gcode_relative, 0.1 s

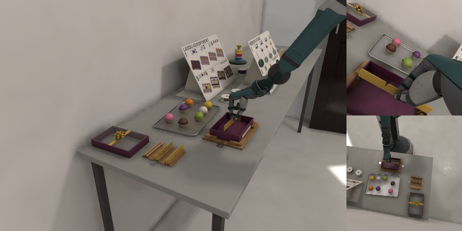R 352 -528 68, 19 -5 -98, 26 -96 10, 0, tips 15 39 125, 17 52 125, 6 45 65. Base. Camera 1067 141 548, -49 -75 -44, -83 55 -3

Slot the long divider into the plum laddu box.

G91 G1 X0.3 Y-0.3 Z-3.6 A0.4 B0.4 C0.4 S0.0
